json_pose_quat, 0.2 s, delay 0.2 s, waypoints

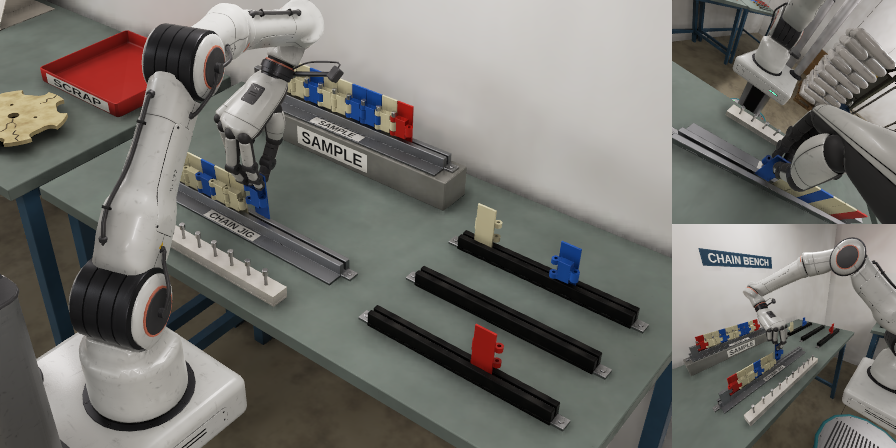R 525 195 134, -3 0 -100, -100 3 3, 0, tips 21 55 176, 33 75 178, 9 75 177, -14 61 79, -31 59 72. Base. Camera -471 -874 1097, 60 53 -60, 65 -76 -2
{"arm": {"position": [0.525, 0.195, 0.134], "rotation": [0.010, 0.695, -0.719, -0.009], "gripper": 0.000, "thumb": [0.021, 0.055, 0.176], "index": [0.033, 0.075, 0.178], "middle": [0.009, 0.075, 0.177], "ring": [-0.014, 0.061, 0.079], "little": [-0.031, 0.059, 0.072]}, "base": [0.000, 0.000, 0.000]}

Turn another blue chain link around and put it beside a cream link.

{"arm": {"position": [0.529, 0.193, 0.128], "rotation": [0.029, 0.706, -0.707, -0.019], "gripper": 0.001, "thumb": [0.020, 0.064, 0.173], "index": [0.033, 0.071, 0.176], "middle": [0.008, 0.070, 0.174], "little": [-0.030, 0.059, 0.072]}, "base": [0.000, 0.000, 0.001]}
